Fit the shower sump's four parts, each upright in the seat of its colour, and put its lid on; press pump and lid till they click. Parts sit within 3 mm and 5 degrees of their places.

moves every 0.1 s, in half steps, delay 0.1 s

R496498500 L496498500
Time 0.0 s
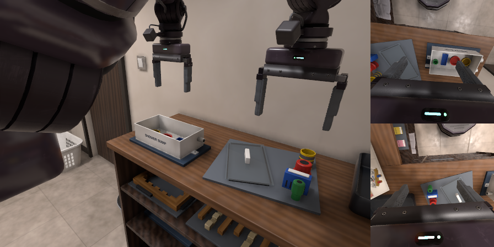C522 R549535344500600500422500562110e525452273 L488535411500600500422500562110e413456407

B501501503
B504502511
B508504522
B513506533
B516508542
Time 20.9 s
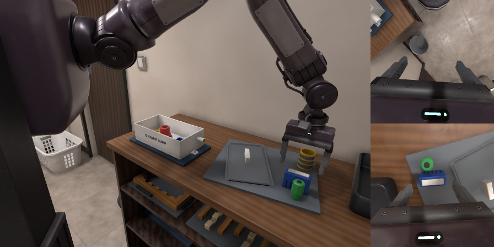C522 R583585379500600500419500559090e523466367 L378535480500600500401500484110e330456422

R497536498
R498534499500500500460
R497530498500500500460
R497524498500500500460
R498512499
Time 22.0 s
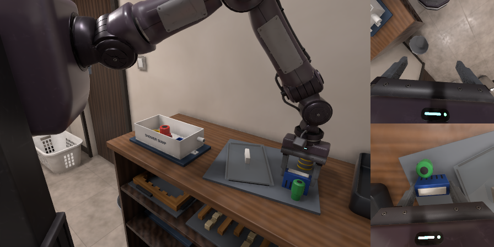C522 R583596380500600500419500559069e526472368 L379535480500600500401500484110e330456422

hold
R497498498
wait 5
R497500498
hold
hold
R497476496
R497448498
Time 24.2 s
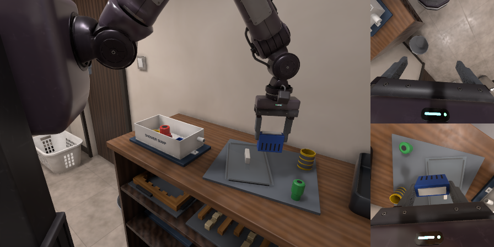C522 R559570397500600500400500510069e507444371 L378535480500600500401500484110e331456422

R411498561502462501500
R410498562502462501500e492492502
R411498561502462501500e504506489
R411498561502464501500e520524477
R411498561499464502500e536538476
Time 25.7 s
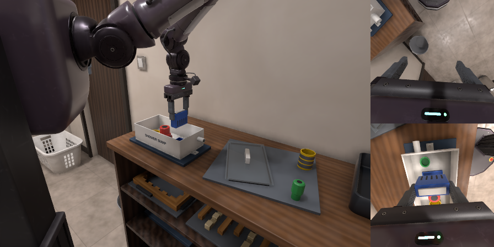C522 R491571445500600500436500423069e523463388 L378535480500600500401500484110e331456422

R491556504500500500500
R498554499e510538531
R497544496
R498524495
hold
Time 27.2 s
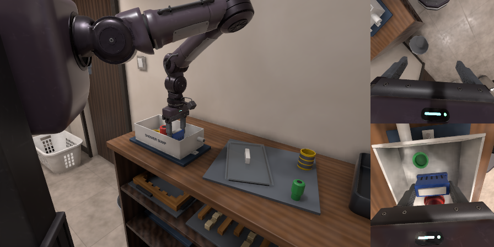C522 R489594447499600500436500423069e528482400 L378535480500600500401500484110e330456422

hold
hold
hold
hold
hold
R499476497
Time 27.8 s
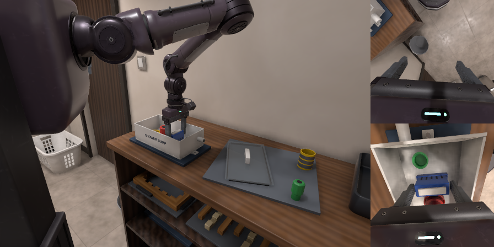C522 R489594447500600500436500423079e528482400 L378535480500600500401500484110e330456422

R500452496
R503436490
R511434483500500500471
R532452467
R553474449
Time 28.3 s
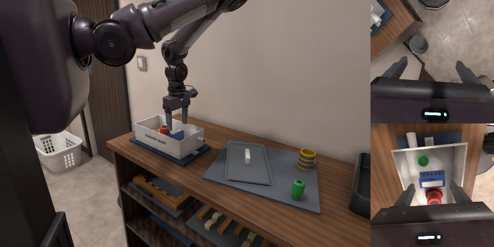C522 R492580443500600501436500423079e523465391 L378535480500600500401500484110e330456422

R569488438
R575496432
R576498430
R576498430
R576498430
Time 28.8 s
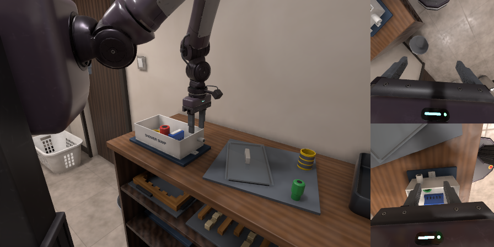C522 R511578427499600501436500423050e516453377 L379535480500600500401500484110e331456422

R576498430
R576498430
R577500428
R576500430
R576498430
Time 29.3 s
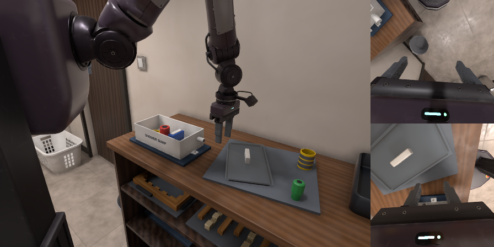C522 R533578408499600501436500423050e510448369 L378535480500600500401500484110e331456422

R576498430
R576498430
R575500432
R575502432
R575508432
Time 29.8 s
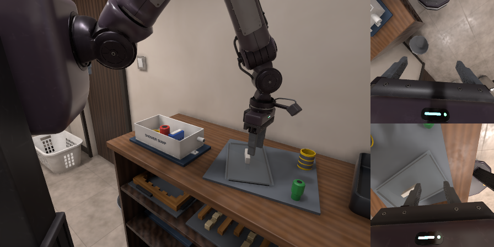C522 R557579388499600500436500423050e511450366 L378535480500600500401500484110e331456422

R575514432
R572522432
R567526437498500499500
R552522451
R534516468
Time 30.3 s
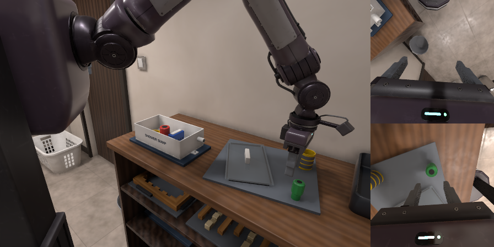C522 R576585371499600500436499423050e520460366 L379535480500600500401500484110e330456422

R514506483
R501500494
hold
hold
R498514499
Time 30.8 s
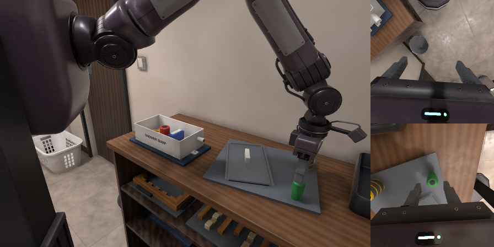C522 R578586369500600500436500423050e521462366 L378535480500600500401500484110e330456422

R498528499
R498534499
R499534497501500498460
R499528497501500498460
R498522499500500500460
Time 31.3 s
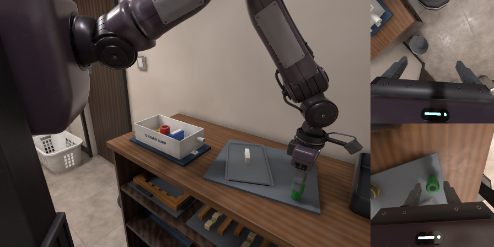C522 R579595369500600500436500423048e524468367 L379535480500600500401500484110e330456422

R497512498500500500460
R497502498500500500467
R498500499
hold
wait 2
R499478497
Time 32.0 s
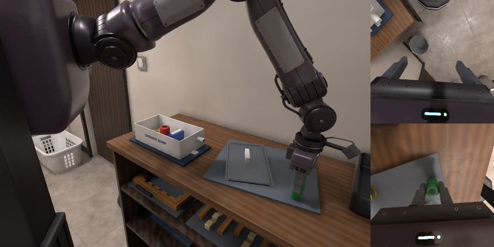C522 R578596369500600500436500423028e524469367 L378535480500600500401500484110e331456423

R499450497
R497422498
R489404503
R473408519
R453426540
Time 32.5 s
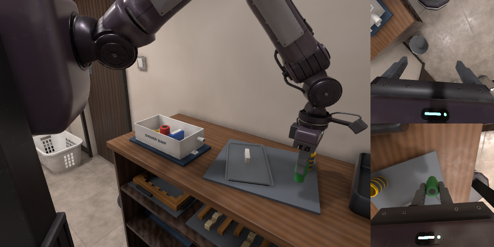C522 R576576372500600500436500423028e515454366 L378535480500600500401500484110e330456422

R437456559
R428482568
R424496570
R423498572
R423500569e490496485
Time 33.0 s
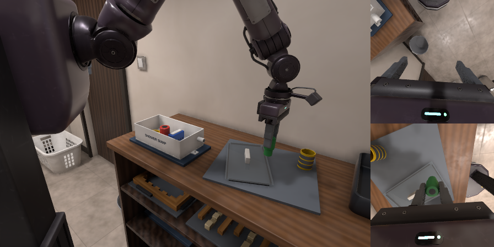C522 R556570391500600500436500423028e506444367 L379535480500600500401500484110e331456422

R424500567e502514460
R425498568e507516474
R424496570
R423498572
R421500573e528524504
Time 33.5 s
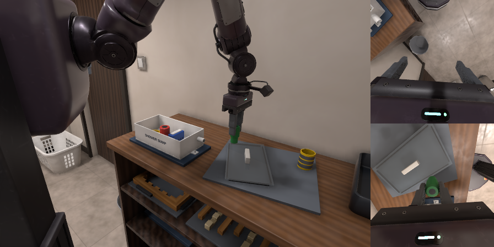C522 R535570410500600500436500423028e507446364 L379535480500600500401500484110e331456422

R421500573e542544498
R424498570e547550510
R424498570e545542534
R424498570
R430500564501500498500
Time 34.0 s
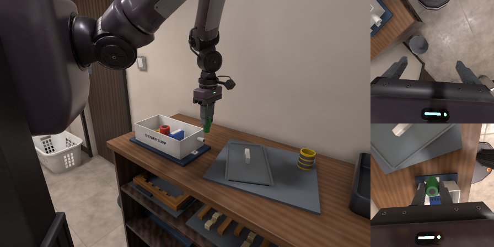C522 R514570431500600500436500423028e518457369 L379535480500600500401500484110e331456422

R438502555
R453512540
R467526527e519532552
R482544515e515530547
R493556505
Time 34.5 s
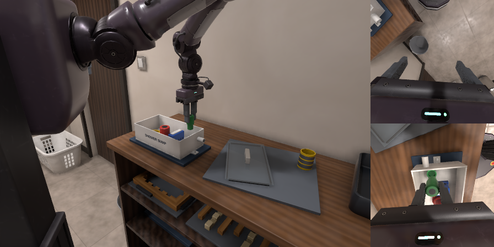C522 R503575442501600500436500423028e524465381 L378535480500600500401500484110e331456422

R497554498
R499544497
R497526496
hold
hold
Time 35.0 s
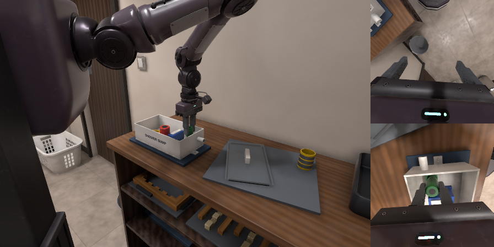C522 R502587442500600500436500423028e527472387 L379535480500600500401500484110e330456422

R499496497
hold
hold
hold
R500498500
hold
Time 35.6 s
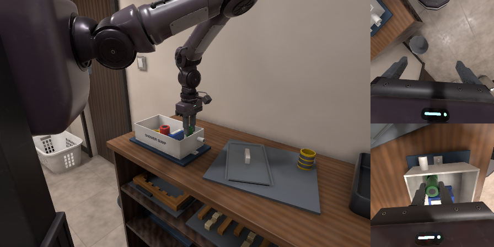C522 R502587442500600500436501423028e527472387 L379535480500600500401500484110e331456422

hold
R499510497
R499522497
R499524497
R497522496
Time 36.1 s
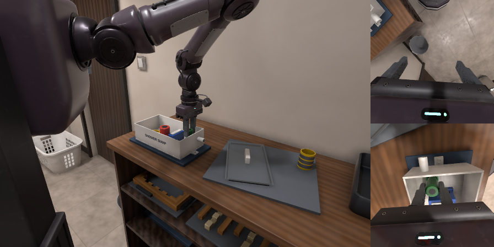C522 R503591442500600500436500423028e528475389 L378535480500600500401500484110e331456422

R497520496
R498516499500500500510
R499510497
hold
hold
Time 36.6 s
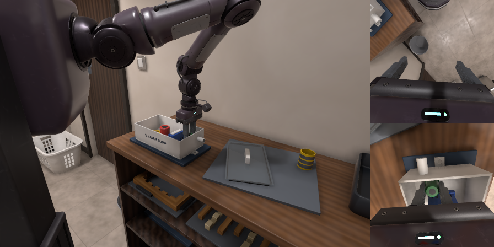C522 R503594442500600500436500423038e529478391 L378535480500600500401500484110e331456422

hold
hold
hold
hold
hold
